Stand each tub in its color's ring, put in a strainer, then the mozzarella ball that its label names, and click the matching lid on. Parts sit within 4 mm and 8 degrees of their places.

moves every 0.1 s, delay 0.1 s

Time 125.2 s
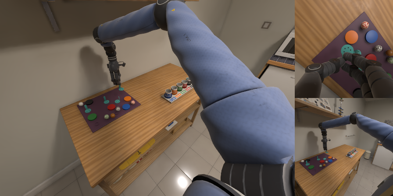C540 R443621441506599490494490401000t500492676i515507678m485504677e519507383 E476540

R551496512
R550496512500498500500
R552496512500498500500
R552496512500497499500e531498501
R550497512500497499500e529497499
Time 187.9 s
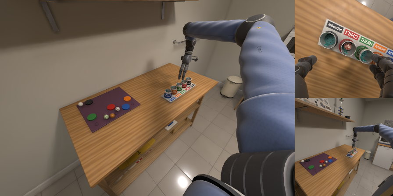C540 R579624481495600494441492419140t500418677i515580678m485581678e604523379 E476540

R497498505499538501500
R497498504499538501500e497510503
R498499504500538502500e500505502
R497499504500539502500
R497499504500539502500
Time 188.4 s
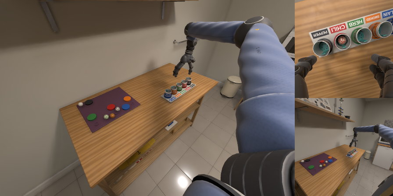C540 R578624484489599497404489476140t500418677i515580678m485581678e606525378 E476540

R497499504500538502500
R498500504501538502500
R497500504501538501500
R497500504501538501500e508509497
R496501504502539502500e509503496
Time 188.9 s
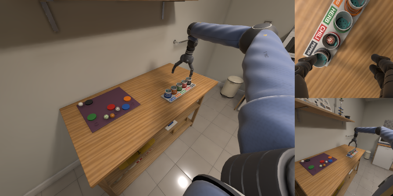C540 R576625487487599505408486537140t500418677i515580678m485581678e612530377 E476540

R497501504503539502500e509502496
R497502503502538501500e505506498
R497502502502535501500
R497504501502530501500
R499510500502519501500
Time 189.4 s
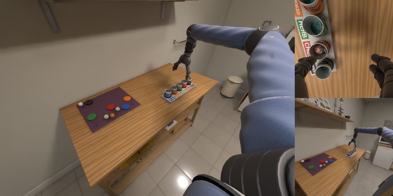C540 R575626490492599515452483586140t500418677i515580678m485581678e617531374 E476540

R499515500501508500500
R499515499
R499511499
R500506498
R500503498
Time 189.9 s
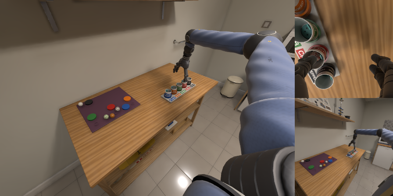C540 R575634490493598517463482591140t500418677i515580678m485581678e618535374 E476540

hold
hold
hold
R499499500
hold
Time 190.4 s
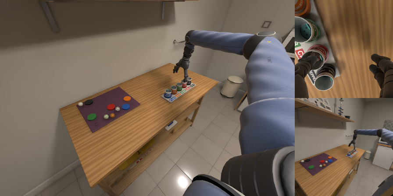C540 R575635491493598517462482591140t500417677i515580678m485581678e618536375 E476540

R499498500t500501500
hold
hold
R500497499t500501500
R500494499
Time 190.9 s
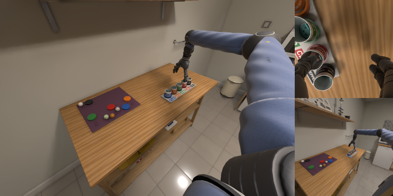C540 R575634491493598517462482591140t500418676i515580678m485581678e617536375 E476540

R499490498
R499486497
R501480495499501500500t500499500e494491502
R502475494
R501481495499500499500
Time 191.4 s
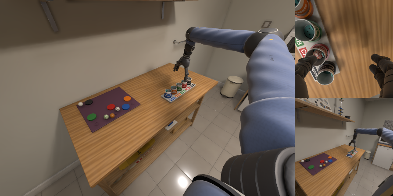C540 R575628490493598516463483591139t500418677i515580678m485581678e618534374 E476540

R500492496
hold
hold
hold
hold
R506495483496500498500e496493501
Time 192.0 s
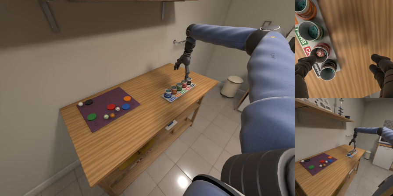C540 R575626489494599515463484591140t500418676i515580678m485581678e617531374 E476540

R512494467492500497500e500488498
R513497463491500497500e501491498
R512504467491500497500e497496501
R508509479493500497500e492498504
R503510489e491499506
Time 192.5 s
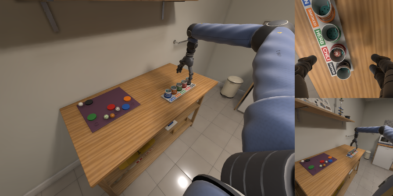C540 R581626476498600504462496592140t500418677i515580678m485581678e620526372 E476540

R501505495498500499500
hold
hold
R499498498
hold
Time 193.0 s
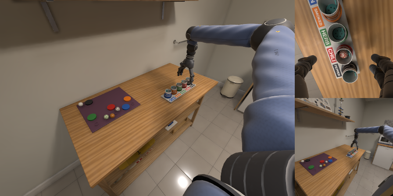C540 R582629473500600500462500593140t500418677i515580678m485581678e619526372 E476540

hold
hold
R499499499
hold
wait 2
R494491495t500509500i500491500m500492500
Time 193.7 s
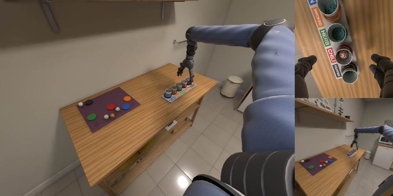C540 R582630473500600500462500592140t500418677i515580678m485581678e618526372 E476540

R486486490t500512500i500487500m500488500
R474486483500498501500t500511500i500488500m500488500
R465491476499497502500t500506500i500488500m500488500e500497499
R458495472499497503500t500504500i500487500m500488500e500499500
R454498471499498503500t500505500i500487500m500488500e496494501
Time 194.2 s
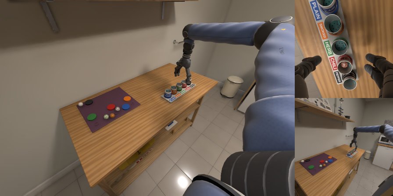C540 R568625464498600500459500591108t500431677i515561678m485563678e621523370 E476540

R453501471498497503500t500507500i500487500m500488500e493492502
R453501471498497502500t500509500i500488500m500488500e491495504
R454501470498497503500t500509500i500488500m500488500e493499504
R455502470499497503500t500509500i500488500m500488500e493502505
R455501470499497503500t500509500i500488500m500488500e491502506
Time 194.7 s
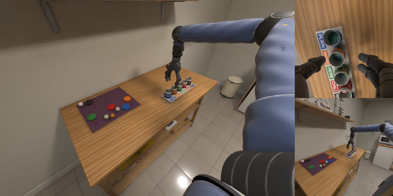C540 R546626451495600497455500589080t500442677i515544678m485546678e619520370 E476540

R454501471498497503500t500509500i500495500m500490500e489502507
R453501471498497503500t500511500i500495500m500495500e487502508
R454502471498497503500t500512500m500496500e487503508
R454502471499497503500t500512500m500498500e486504509
R454501471499497503500t500504499i500495499m500495499e484502509
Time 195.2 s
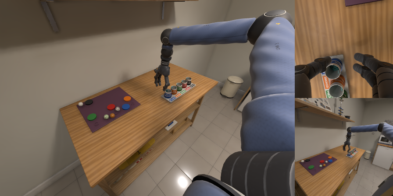C540 R522627436491599495450500587054t500458677i515535678m485535678e614519373 E476540

R454501471498497503500t500503500i500499500m500499500
R454501471498497503500t500504499i500497499m500497499
R455502470498497503500t500510498i500495499m500494499e481504510
R455502471498497503500t500501500i500502500m500501500e479502510
R455501471499497503500i500503501m500503501e477502510
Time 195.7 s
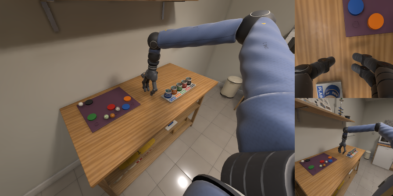C540 R496629420487599491445500584039t500468675i515530677m485530677e602520379 E476540

R453501470499497502500e475504511
R454501471498497502500e474504511
R454501471498497503500m500501500e473503510
R455501471498497503500
R454502470498497503500
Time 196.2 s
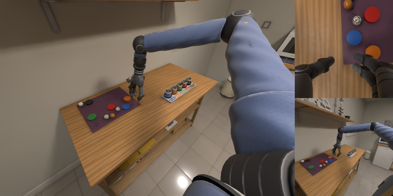C540 R475630406485598488441500581046t500464676i515533678m485534678e590520384 E476540

R454502471499497503500
R455502471499497502500
R455501471498497502500
R454501471498498503500
R454503471498498503500
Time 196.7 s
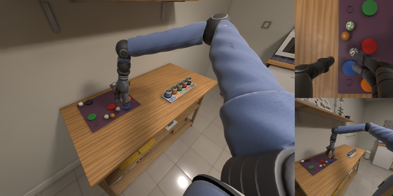C540 R451632391482597485437501577046t500464676i515533678m485534678e573523389 E476540

R456504472499497502500e465507506
R460507474499497502500e466508505
R464509476499497502500e470509504
R476512484
R487512491
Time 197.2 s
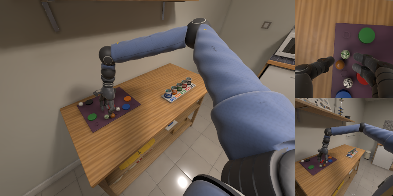C540 R430636378480596481433501574046t500464676i515533678m485534678e554527392 E476540

R495506496500500502500
R499501498
hold
hold
R500508499t500504500i500496500m500496500
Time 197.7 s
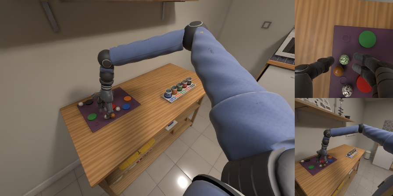C540 R428639377479596481433499574046t500464676i515533678m485534678e552530392 E476540

R500516499t500511500i500488500m500488500
R501520499t500511500m500488500
R500516499500500500500i500494500m500493500
R500509499t500505499i500496499m500496499
Rt500502500i500497500m500497500
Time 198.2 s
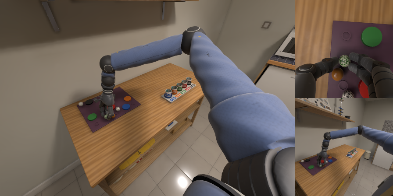C540 R428647377479596481433500574024t500476676i515523678m485523678e551535393 E476540

Rt500503499i500497499m500496499
R499499498t500509497i500493498m500493498
Rt500515494i500490496m500489496
Rt500513495i500491497
R500499499t500512496i500491497m500489496
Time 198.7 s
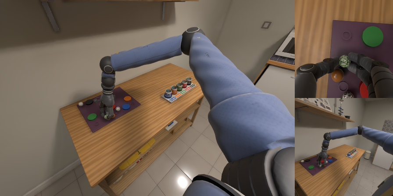C540 R428647377479596481433500574018t500479675i515520677m485520677e551535393 E476540

R500498499
R500496499502500498500t500511496m500490497e493493499
R499492498504500496500t500510496m500491497
R498486497508500492500t500511496
R498482497511500489500i500492498
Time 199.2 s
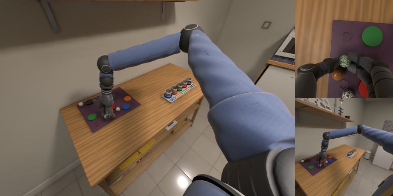C540 R428646377482597484433500574017t500479675i515519677m485520677e548532393 E476540

R496478497512500488500t500510496
R498480498511500489500
R499487499508500493500
hold
Rt500509497i500493498
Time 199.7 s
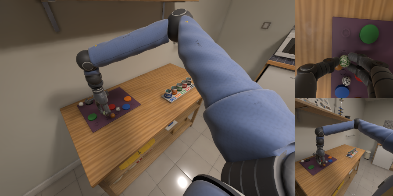C540 R429638377498600501433498574017t500479675i515519677m485520677e532519389 E476540

R500499499500500499500m500492498
hold
R500497499
R505491502e507494499
R512485506t500508497i500494498m500493498e515490499
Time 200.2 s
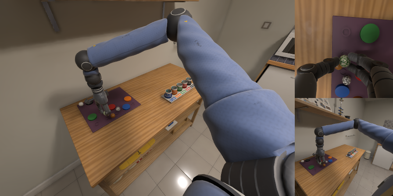C540 R430637378499600501433498574018t500479676i515519677m485520678e532517388 E476540

R525483513e528491500
R536486520e540496502
R544490526i500495498e547497501
R546493527e546498500
R547494526e546501499
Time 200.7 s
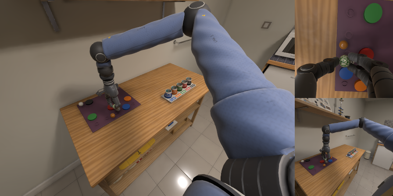C540 R445631387498600501433498574018t500479676i515519677m485520678e547514388 E476540

R546494526e545500497
R547495526e545500495
R547495527e543499494
R547494527e538489490
R547494527e535486488
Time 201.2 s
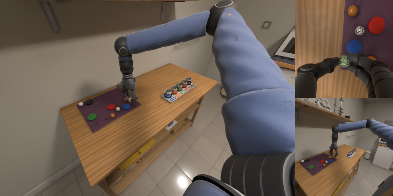C540 R470629402498600501433498574018t500479676i515520677m485520678e572513386 E476540

R547494526e536494489
R547495527e537502490
R547495527e536504490
R547495527500500499500e534505490
R547494526e531504490
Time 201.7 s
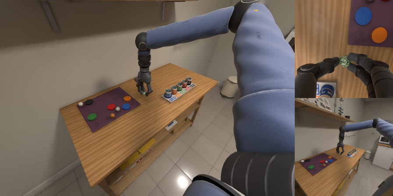C540 R495627417498600501433498574018t500479676i515520677m485520678e591509380 E476540

R547494526e530505490
R546494526e528506490
R547494527e526506490
R546494526e523504490
R546495526e521505491
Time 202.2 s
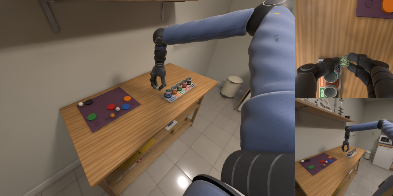C540 R520625431498600501433498574018t500479676i515520677m485520678e608511374 E476540

R546494526e519506492
R547494526e517507493
R547494526e515505493
R546495526e511504495
R547495527e509504496
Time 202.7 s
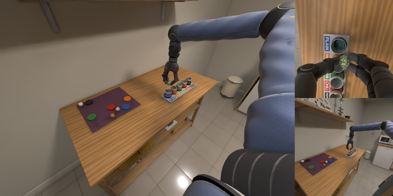C540 R545623446498600501433498574018t500479676i515520677m485520678e618513369 E476540

R545496526e506505498
R543499524e505510500
R537503520e504513502
R525508513
R513509507
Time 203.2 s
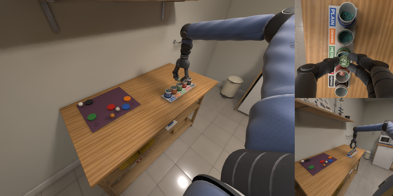C540 R567624459498600501433498574018t500479676i515520677m485520678e623517366 E476540

R505506502
hold
hold
hold
R499506499
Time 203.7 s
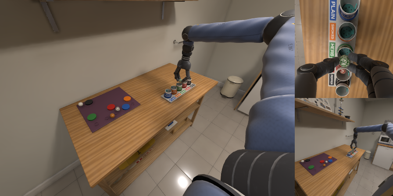C540 R569627460499600502433498574018t500479676i515520677m485520678e624518367 E476540

R499513498
R499513498
R500507498
R500502499
hold
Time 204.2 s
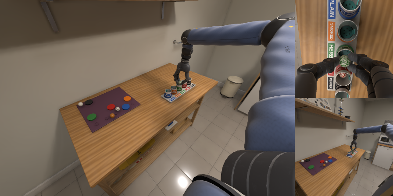C540 R569632460499600501433498574018t500479676i515520677m485520678e624521367 E476540

hold
hold
Rt500504499i500497499m500496499
Rt500499500i500499500m500499500
R499497498t500499500i500502500m500502500
Rt500498500i500503500m500503500
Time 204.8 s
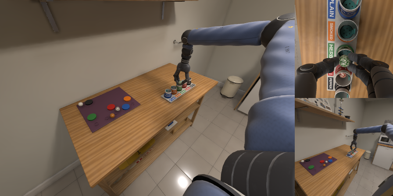C540 R569632460499600502433498574020t500477676i515520677m485520678e624521367 E476540

Rt500497500i500504500m500504500
Rt500492500i500508500m500509500
Rt500485500i500515500m500516500
Ri500514501
hold
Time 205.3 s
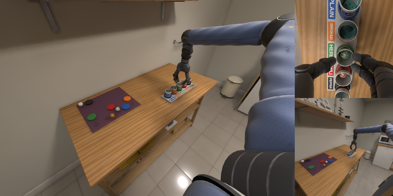C540 R569632460499600502433498574044t500466676i515532678m485533678e624521367 E476540

Rt500496500
hold
hold
R500495499
R500490499
R499489499
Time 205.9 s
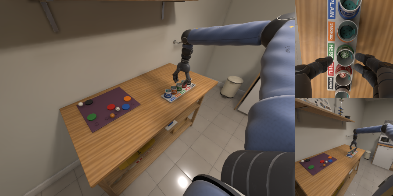C540 R569631460499600502433498574056t500460676i515538678m485539678e624521367 E476540

R499493498
hold
hold
hold
hold
R497502498499495499500t500496501i500505500m500504500
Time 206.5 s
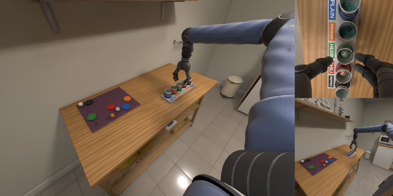C540 R569629460499600502433498574056t500460676i515538678m485539678e624520367 E476540

R496507499498491499500t500495501m500505500
R496513499499492499500t500496500
R498515499e494506506
R500515498i500501500e496505504
R500512498e497507504
